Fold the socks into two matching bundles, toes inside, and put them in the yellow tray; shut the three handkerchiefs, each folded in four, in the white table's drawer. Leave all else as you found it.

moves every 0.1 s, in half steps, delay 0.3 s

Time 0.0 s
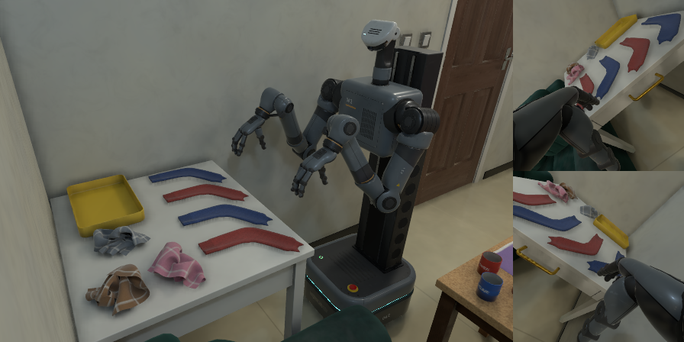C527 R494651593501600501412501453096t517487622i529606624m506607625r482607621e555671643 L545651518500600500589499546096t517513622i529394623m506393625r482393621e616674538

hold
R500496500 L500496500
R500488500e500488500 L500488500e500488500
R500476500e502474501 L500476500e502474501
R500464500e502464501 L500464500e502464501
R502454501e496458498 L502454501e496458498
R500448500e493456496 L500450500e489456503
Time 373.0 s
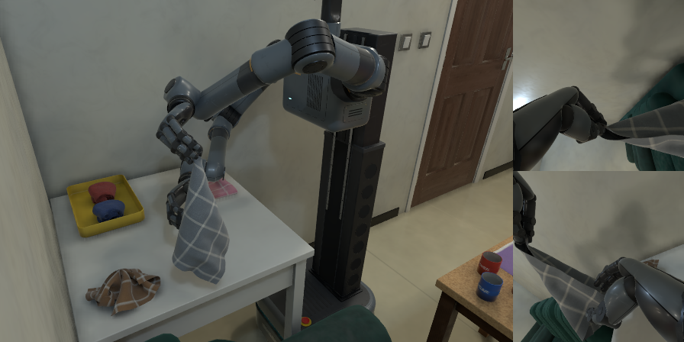C527 R460632448560516422421500439041t517518623i526575624m506576625r485577621e471613587 L464586432560552440553530579000t514458623i524450625m506451626r487452621e527530452

hold
hold
Rt500505500i500496500m500495500r501494500
hold
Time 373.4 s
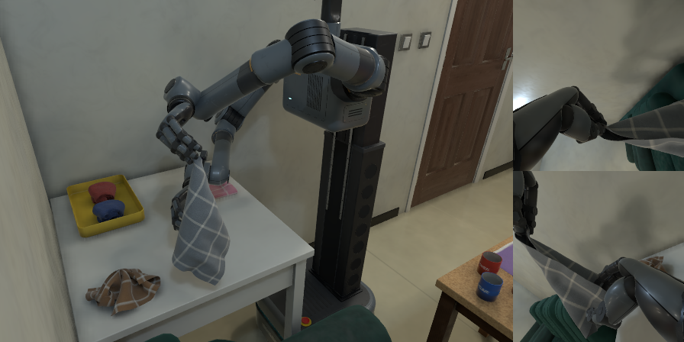C527 R463633445560517422421500439041t517518623i526575624m506576625r485577621e474616583 L464586432560552440553530579000t514458623i524450625m506451626r487452621e527530452

Ri500496500m500495500r501494500
Rt500504500i500496500m500495500r501494499
Ri500496500m500495500r501494500
Rt500503500i500496500m500495500r501494500
Rt500503500i500496500m500495500r500495500
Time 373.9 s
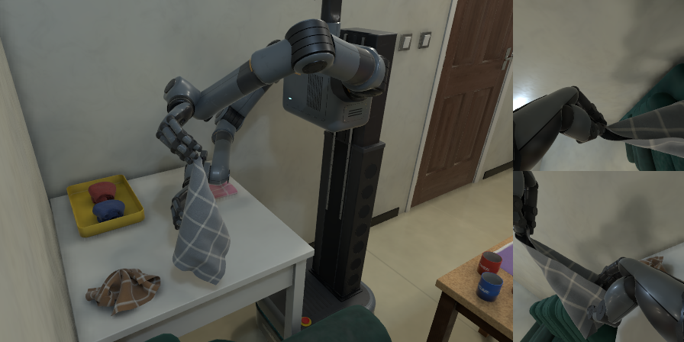C527 R463633445560517422421500439033t517522623i526572624m506572625r485571621e474616583 L464586432560552440553530579000t514458623i524450625m506451626r487452621e527530452

Rt500504500i500496500m500495500r501494500
Rt500504500i500496500m500495500r501494500
Rt500504500i500496500m500495500r500495500
R500500500t500504500i500496500m500495500r501494500
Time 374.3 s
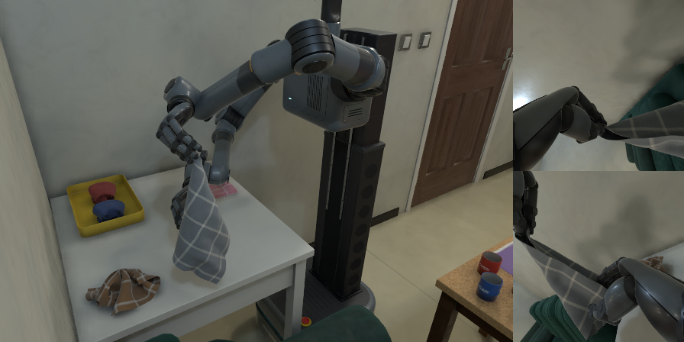C527 R463633445560517422421500439023t517526623i525567625m506565625r486563621e474616583 L464586432560552440553530579000t514458623i524450625m506451626r487452621e527530452

Rt500504500i500496500m500495500r501494500
Rt500504500i500495500m500495500r501494500
Rt500504500i500495500m500495500
Rt500504500i500495500m500495500
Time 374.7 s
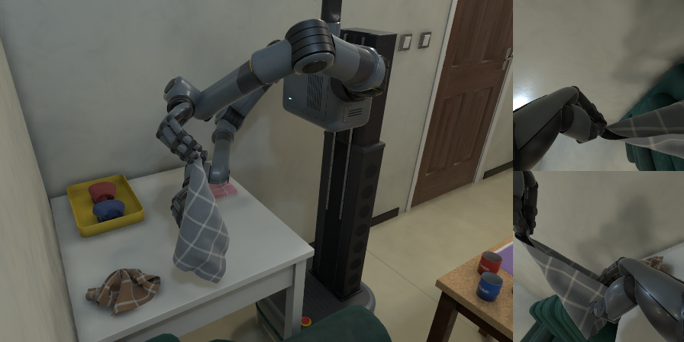C527 R463633445560517422421500439013t517531623i525562625m506559625r487556621e474616583 L464586432560552440553530579000t514458623i524450625m506451626r487452621e527530452

Rt500504500i500495500m500496500
Rt500505500i500495500
Rt500505500i499495500m500495500r500496500
Rt500505500i499495500
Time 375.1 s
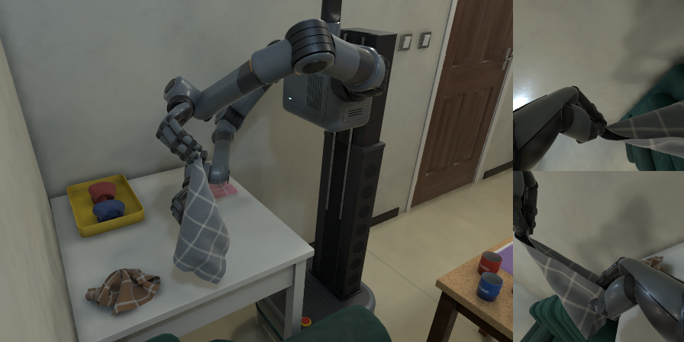C527 R463633445560517422421500439004t517535623i524557625m506554625r487552621e474616583 L464586432560552440553530579000t514458623i524450625m506451626r487452621e527530452

Rt500505500i499494499
Rt500507500
Rt501510497i499494498m500496498
Rt503525490i499485494m500491495
